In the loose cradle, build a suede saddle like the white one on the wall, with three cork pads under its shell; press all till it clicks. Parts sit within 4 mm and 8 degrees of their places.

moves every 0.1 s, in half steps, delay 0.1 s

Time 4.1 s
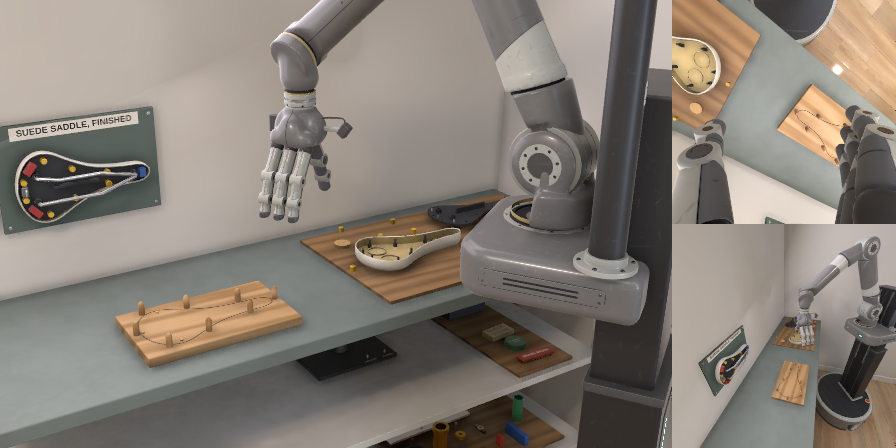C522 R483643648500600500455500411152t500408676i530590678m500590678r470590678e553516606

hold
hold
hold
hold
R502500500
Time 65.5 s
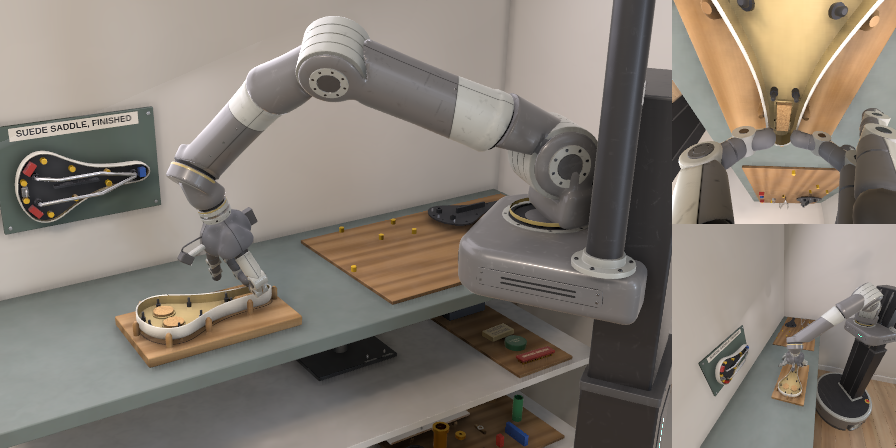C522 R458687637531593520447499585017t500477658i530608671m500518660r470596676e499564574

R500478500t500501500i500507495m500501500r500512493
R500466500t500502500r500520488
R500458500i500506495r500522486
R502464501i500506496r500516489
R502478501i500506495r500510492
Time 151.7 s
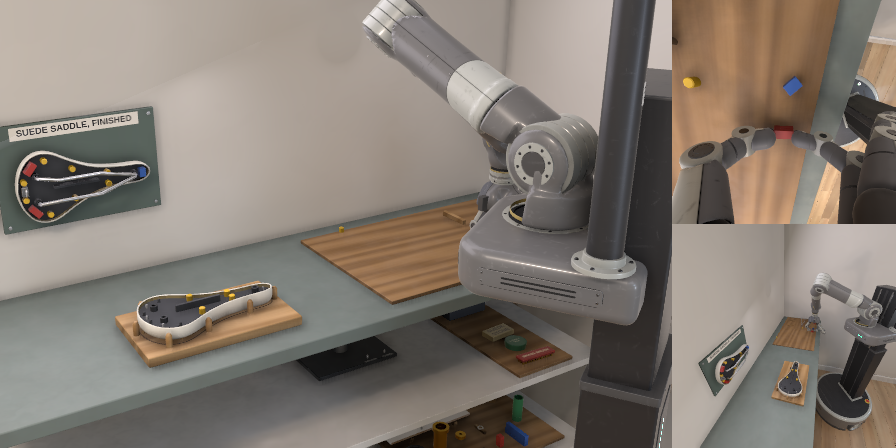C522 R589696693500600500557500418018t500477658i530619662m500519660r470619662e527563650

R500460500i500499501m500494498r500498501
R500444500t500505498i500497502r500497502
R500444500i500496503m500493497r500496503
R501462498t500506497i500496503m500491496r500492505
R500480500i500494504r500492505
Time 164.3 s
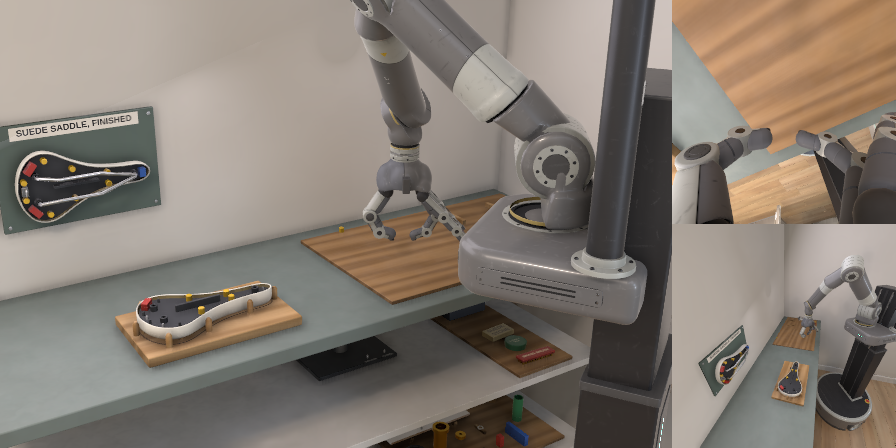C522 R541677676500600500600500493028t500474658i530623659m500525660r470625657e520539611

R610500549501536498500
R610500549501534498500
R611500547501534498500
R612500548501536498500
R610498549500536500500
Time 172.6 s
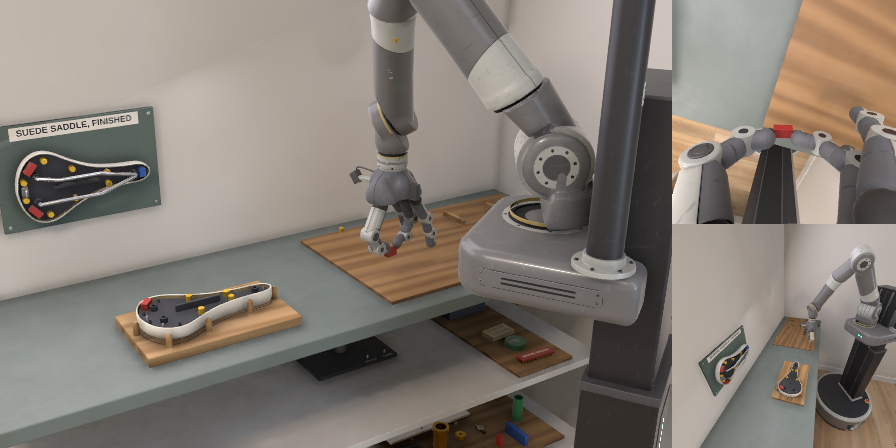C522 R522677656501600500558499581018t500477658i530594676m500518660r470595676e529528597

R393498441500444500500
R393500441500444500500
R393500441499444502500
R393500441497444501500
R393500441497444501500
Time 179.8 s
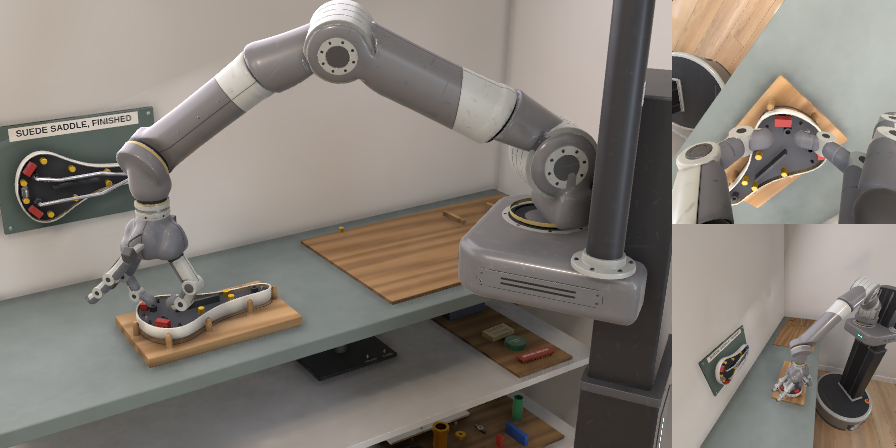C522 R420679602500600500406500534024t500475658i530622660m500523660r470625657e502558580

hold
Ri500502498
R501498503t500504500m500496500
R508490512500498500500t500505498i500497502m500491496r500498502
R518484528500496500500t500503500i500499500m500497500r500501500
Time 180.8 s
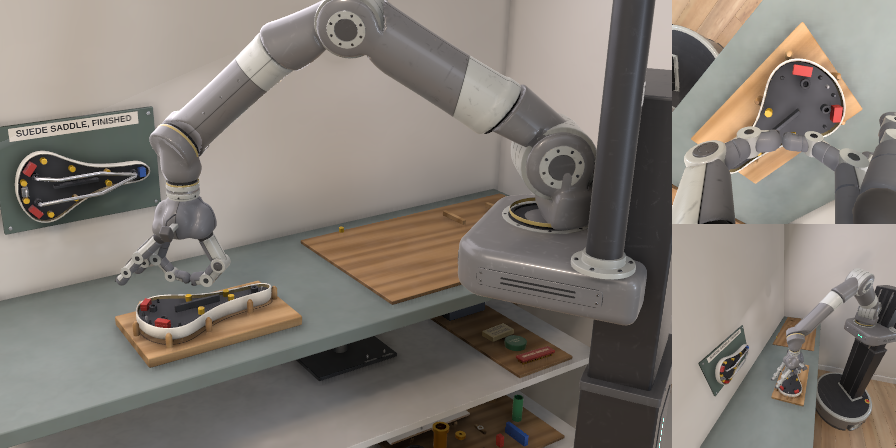C522 R434677625499600500402499521007t500482656i530624657m500513658r470619662e508549592

R567500608501482498500r500503497
R565500607500482500500r500503497
R567500608498484499500t500499500i500501499e523490559
R566500610500484500500
R565500607501482498500
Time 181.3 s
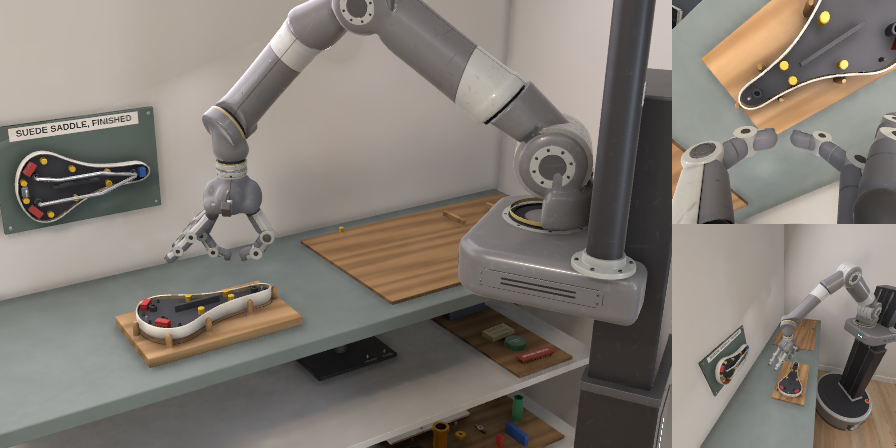C522 R453677655499600500400499504015t500480658i530623658m500518660r470624657e515544610

R565498607501482498500
R564500609500484500500i500502498
R564500609500484500500
R567500608500482500500
R566500605500482500500
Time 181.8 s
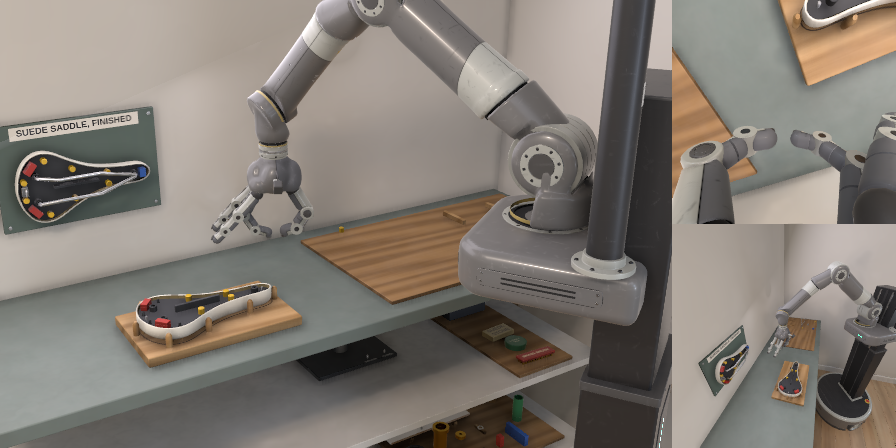C522 R471677684500600499401500486015t500479658i530623659m500518660r470625657e523545628

R564500609500484500500
R565500607500484500500
R565500607502482501500
R565500607502482501500e529528556
R563500606500484500500
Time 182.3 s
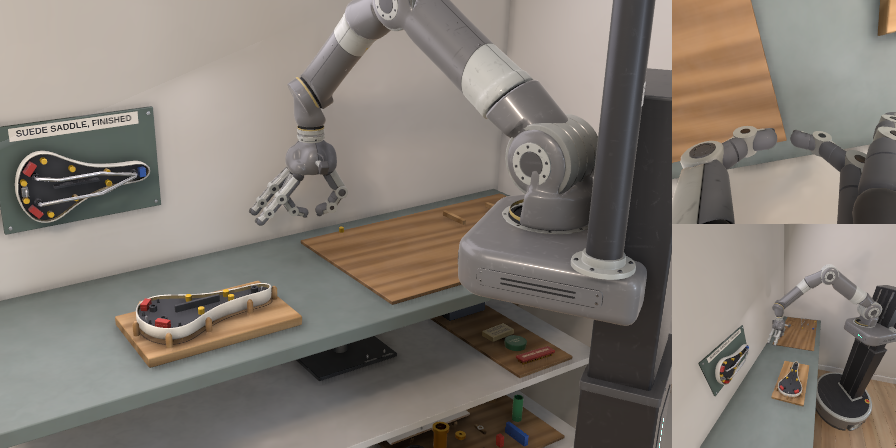C522 R489677714500600499405499470015t500479658i530623659m500518660r470625657e533551646

R561502601501484498500
R556508592503486499500
R540526567502490501500
R524542540502494501500
R511544518
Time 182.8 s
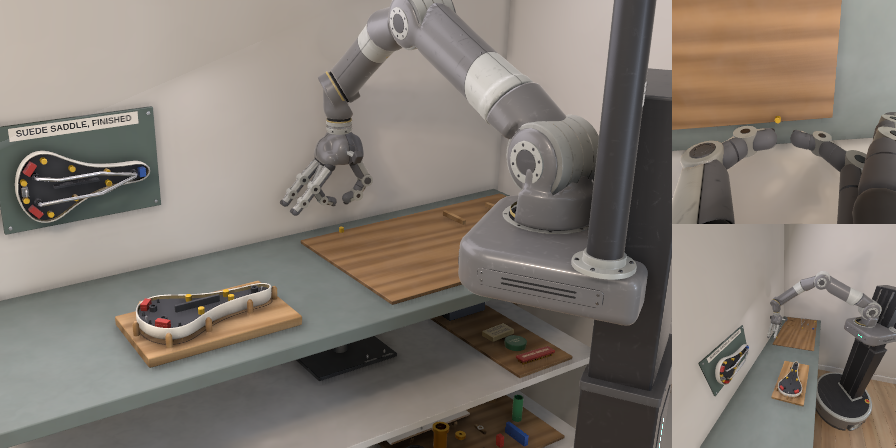C522 R502681735500600499409500459015t500479658i530623659m500518660r470625657e539561657

R502532505
R500516500
R501506498500500500500
hold
R500500500
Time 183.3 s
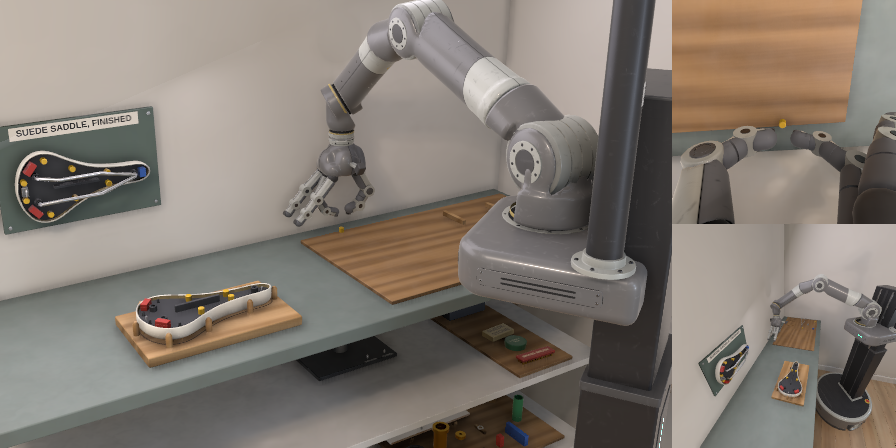C522 R503687736500600500409500459015t500479658i530623659m500518660r470625657e539566660

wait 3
R498510504
R498522510
R498534510
R500540504
R500532500
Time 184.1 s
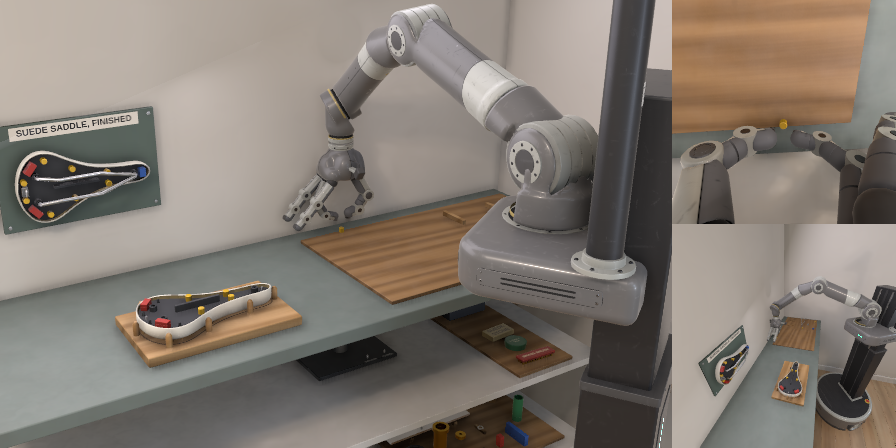C522 R502691738500600500409500459015t500479658i530623659m500518660r470625657e539570662

R498520499
R498510499
hold
hold
R500500500
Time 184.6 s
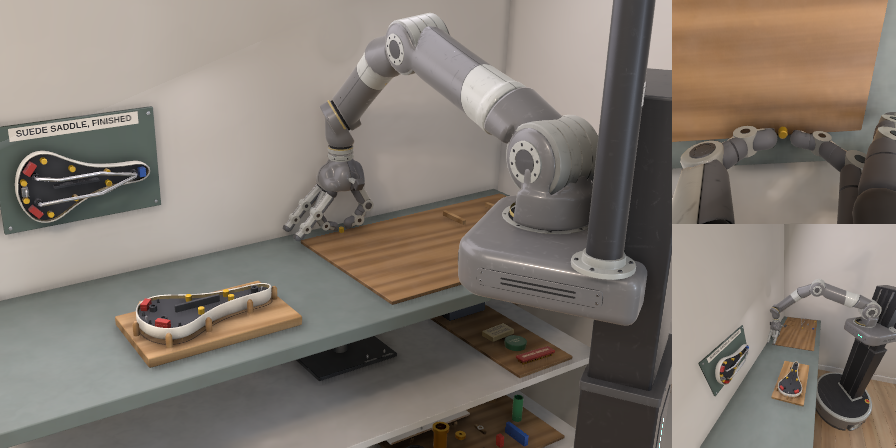C522 R502697738500600500409500459015t500479658i530623659m500518660r470625657e538574663

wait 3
Rt500505500i500502498m500495500
R502500501
Rm500495500
Rt500504500m500495500
Rm500495500
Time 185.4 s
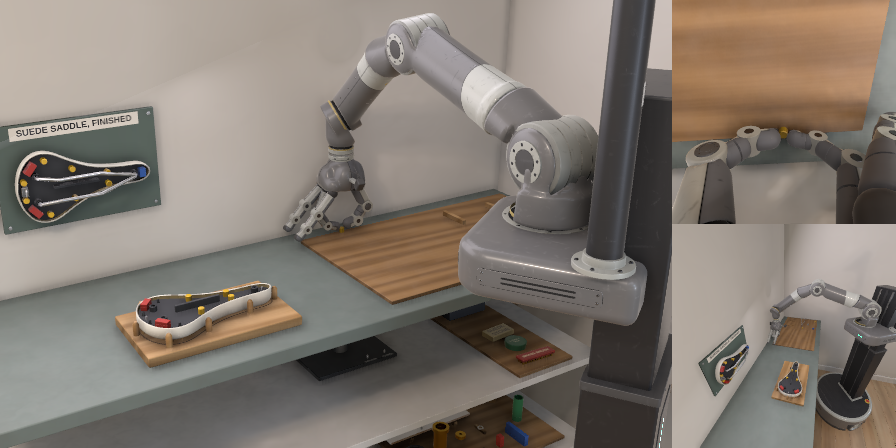C522 R502697738500600500409500459006t500484658i530622660m500513660r470625657e538574663

Rt500499500m500498499
Rt500501498i500501499m500495496r500497503
Ri500498501r500493506
Rt500504498i500497502m500495498r500493506
Ri500498502r500494505
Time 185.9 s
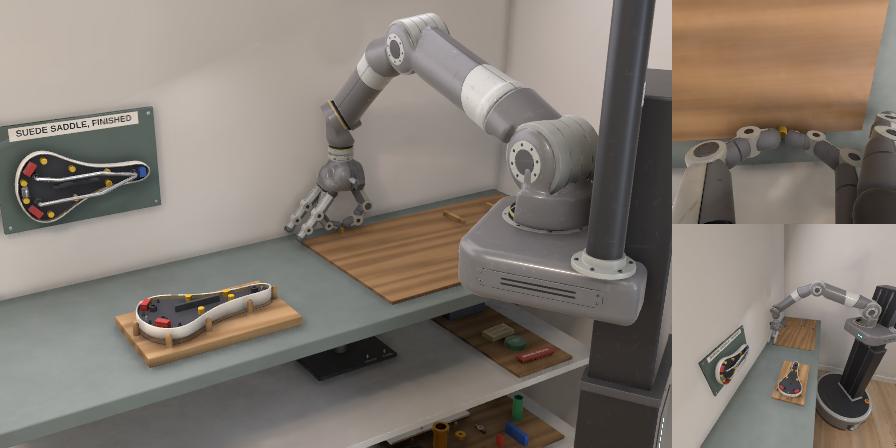C522 R502696738500600500409500459004t500483658i530616664m500511659r470619662e538574663

Rt500505498i500499501m500494498r500493505
Ri500499500m500493497r500493505
Rt500505497i500498501m500492496r500493505
Rt500506497i500497502r500492505
Ri500492505m500491496r500493505
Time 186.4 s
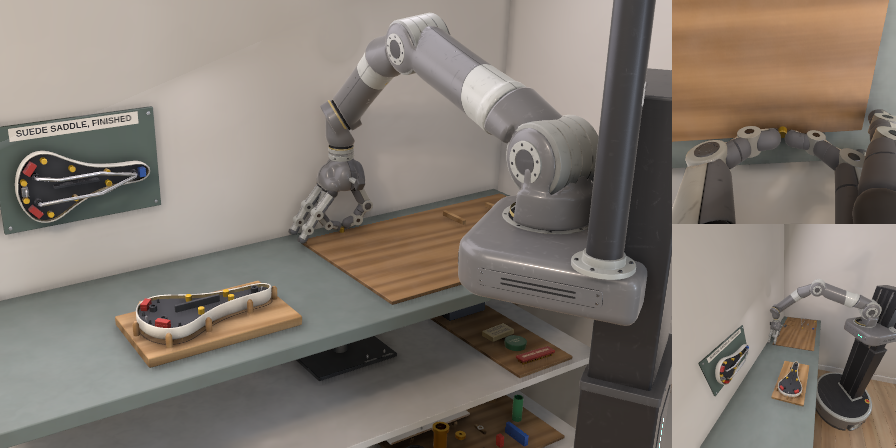C522 R502696738500600500409500459004t500484658i530613667m500511660r470609669e538574663

Ri500492505m500491495r500493504
Ri500492505r500495503
Ri500492504
R502494501i500493504r500497501
R502478501
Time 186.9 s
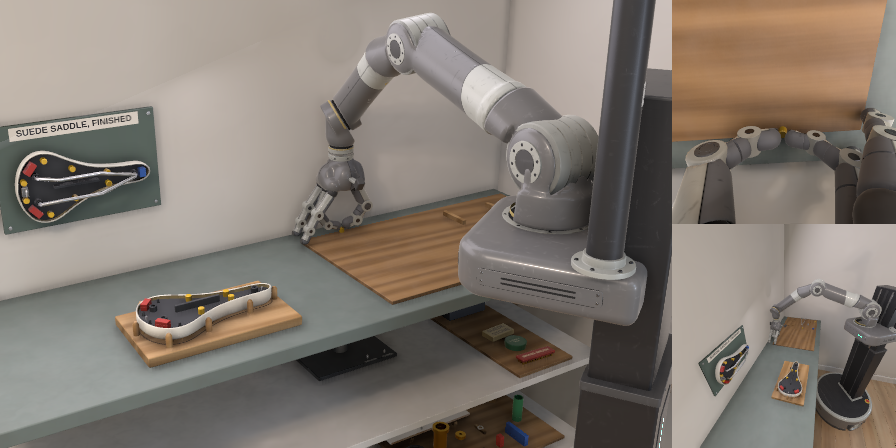C522 R502696738500600500409499459004t500484658i530604672m500511660r470601674e539573663

R503458499i500493503r500497501
R501440494r500496502
R503442493i500496502r500495502
R503458495
R502478496
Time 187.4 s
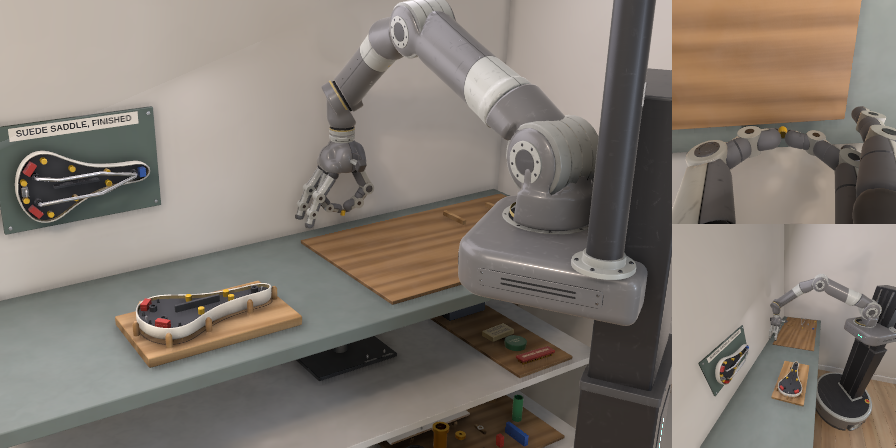C522 R503684737500600500409500459004t500484658i530596676m500511660r470595676e540565660

R501490498
hold
hold
hold
hold
hold
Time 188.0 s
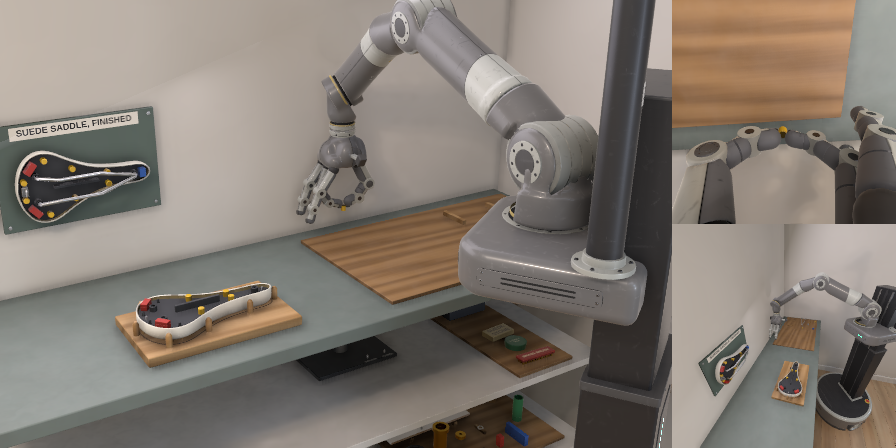C522 R503682737500600500409500459004t500484658i530596676m500511660r470594676e540563659

R496486494
R489472486500502500500
R471474462500506500500
R452484438500510500500
R433494421500514500500
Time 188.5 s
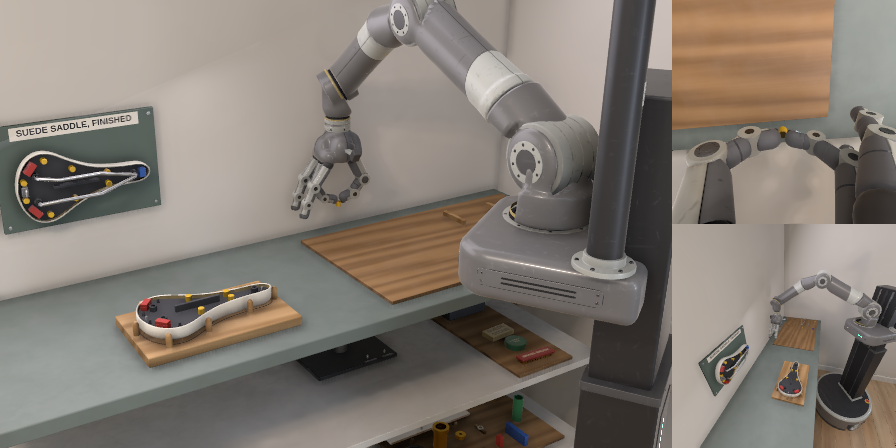C522 R497677729500600500407500463004t500484658i530596676m500511660r470594676e538557654

R425496410500516500500e453474445
R425500406500516500500
R423500405500516500500
R425500406498516499500t500507496i500499500m500491496
R425498406498516499500
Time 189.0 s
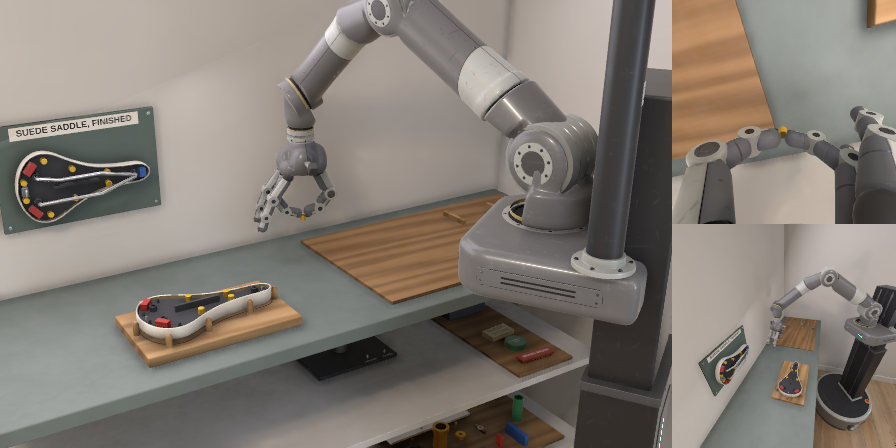C522 R476677703500600500403500478004t500484658i530595676m500511660r470594676e526551639

R423500405500516500500
R422500407500514500500
R425500406498516499500
R427500406499516502500
R425500406499516502500
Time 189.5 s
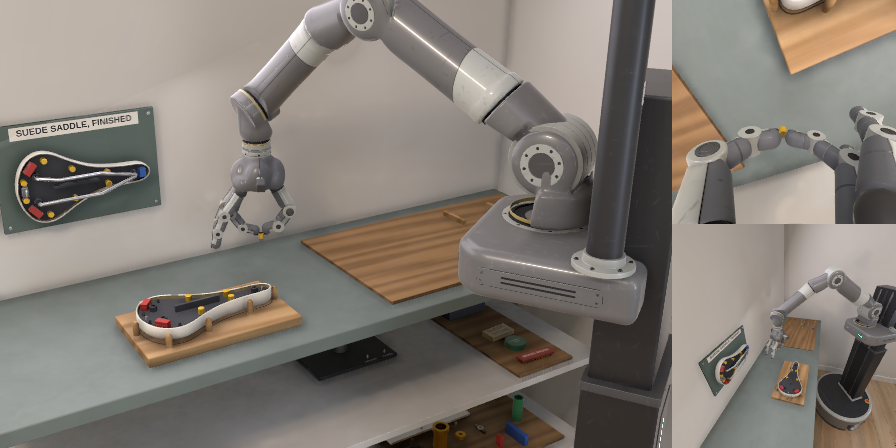C522 R457677680500600500400500492004t500484658i530594676m500512661r470594676e517551627

R425500406500516500500
R422500407500514500500e461520438
R422500407500514500500e464522439
R423500405499516502500
R427500406499516502500
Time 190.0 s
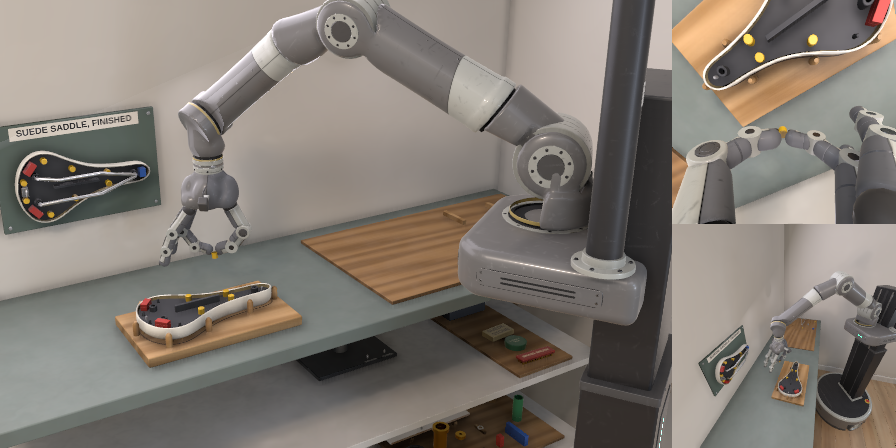C522 R433677651500600500400500509004t500484658i530594676m500512661r470594676e506556608

R424500407500516500500
R426502408500516500500
R436508420499512502500
R450512437499510502500
R470518464
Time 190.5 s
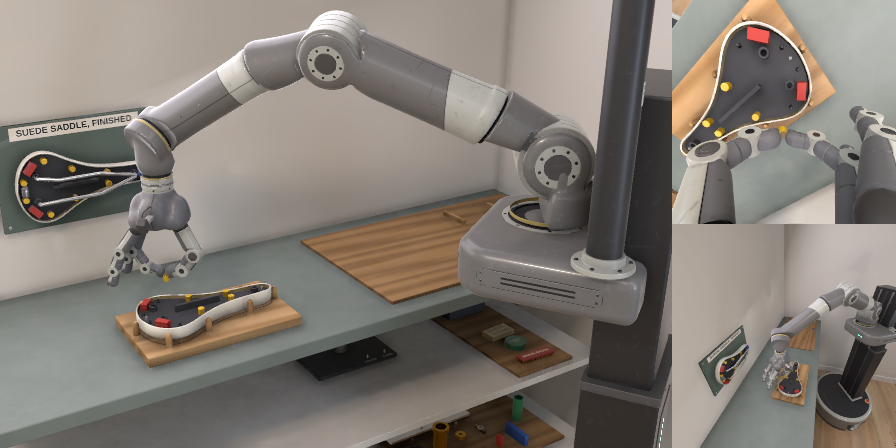C522 R415678628500600500402500522004t500484658i530594676m500512661r470594676e498566596

R487520485499502502500
R497514497
R499504502
hold
R500500500
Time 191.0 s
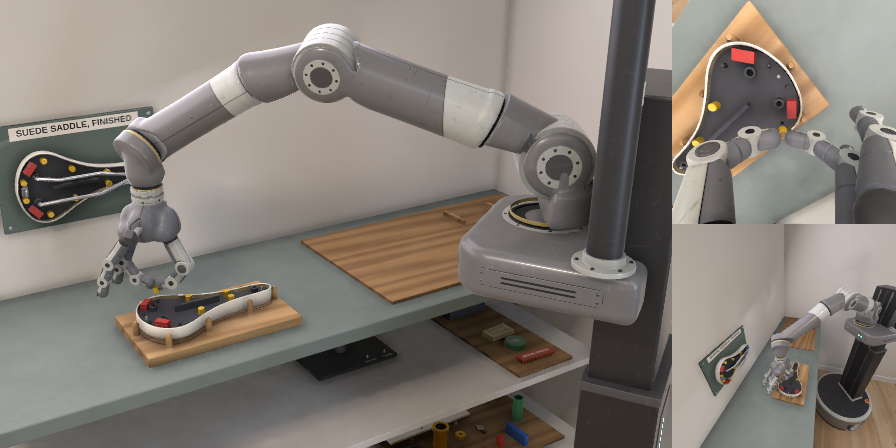C522 R413681626499600500403499523004t500484658i530594676m500512661r470594676e497569596

hold
hold
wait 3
R502510501501502498500
R502522501
R500524500
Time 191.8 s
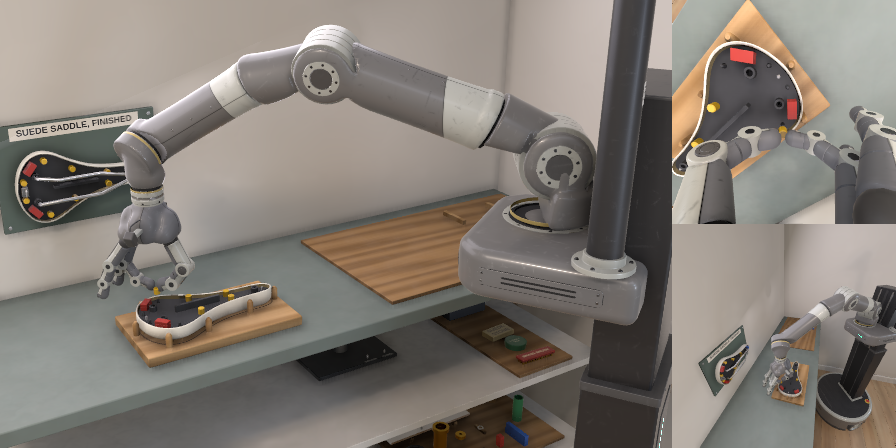C522 R413683626500600500403500524004t500484658i530594676m500512661r470594676e497570596

R502520501
R502510501
hold
R500500500
hold
Rt500505497m500493496
Rt500502499m500497499
Rt500499500m500501500
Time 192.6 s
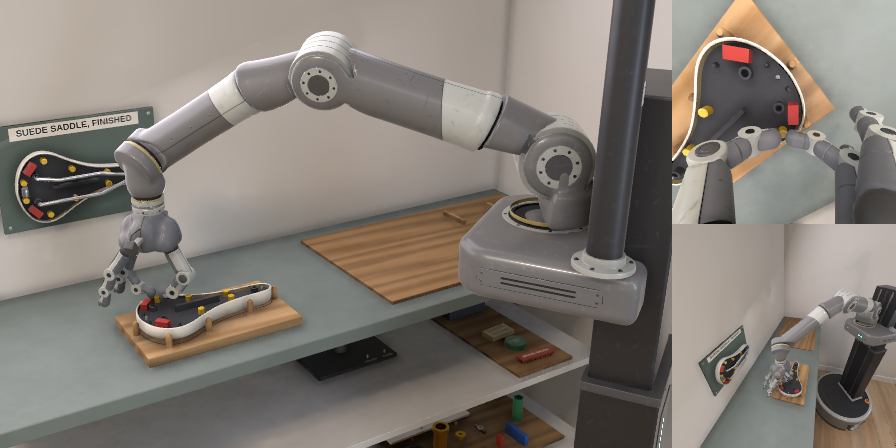C522 R413686626500600500403500524004t500484658i530594676m500512661r470594676e496572596

Rt500498500m500502500
Rt500496500m500504500
Rt500497500i500510495m500505500r500510495
Ri500517491r500519489
Ri500517490r500520488
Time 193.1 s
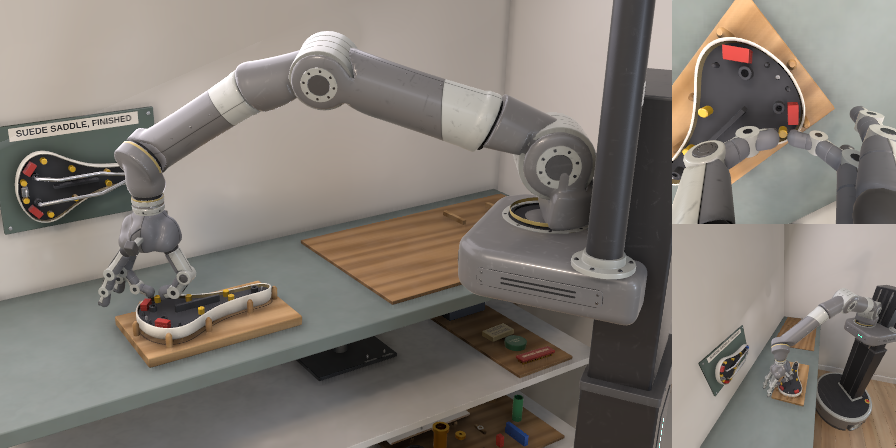C522 R413686626500600500403500524011t500481658i530600674m500516661r470599674e496572596

Ri500516489m500500499r500518488
R500492500i500514490r500513491
R500486500i500510492r500508494
R499486502499500502500i500506495r500504497
R495492502
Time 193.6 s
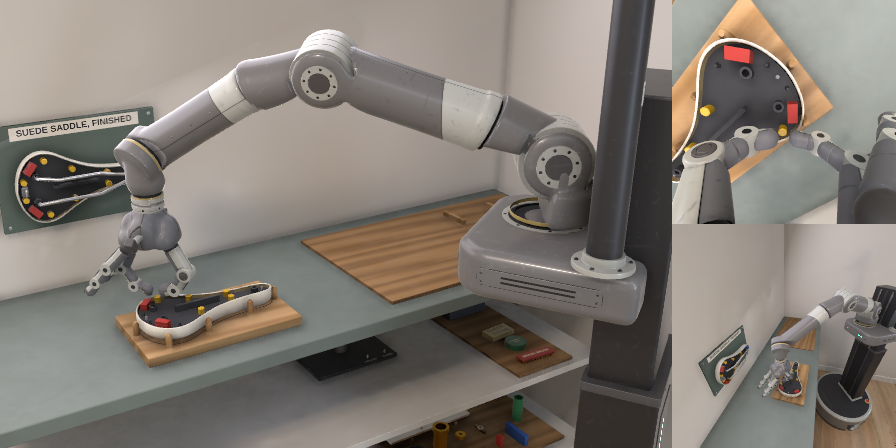C522 R413685626500600500403500524012t500481658i530622660m500516660r470623658e496571596

R486496502502500505500r500501499
R479500503503500508500
R483506503501500507500
R492514503
R500522500
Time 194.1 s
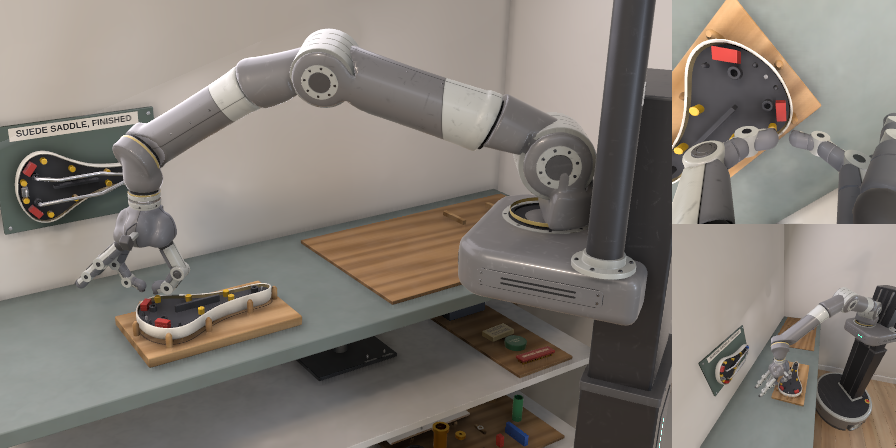C522 R409685627495600501403495524012t500481658i530625657m500516660r470625657e496572596

R503524497
R504530495
R504536495
R502534496t500497505
hold
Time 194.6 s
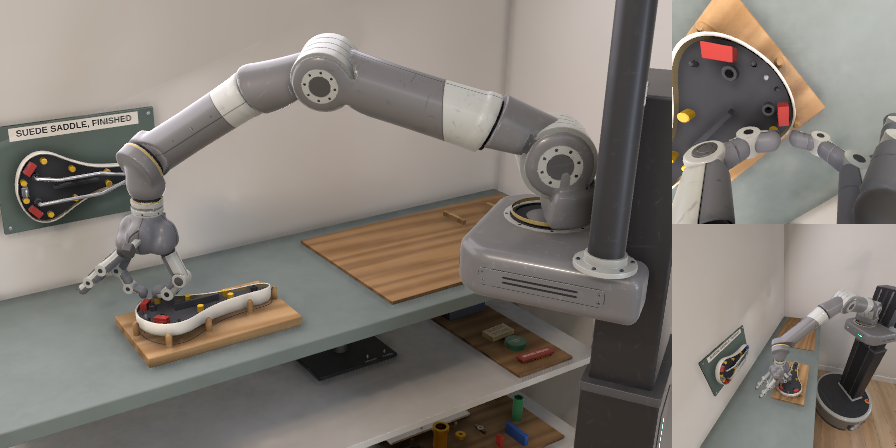C522 R410688627495600501403495524008t500485652i530625657m500516660r470625657e495573597

R497516497t500495508
R495502497t500494509
R495486497t500493509
R496472498t500494507
R498464499500500496500t500495505
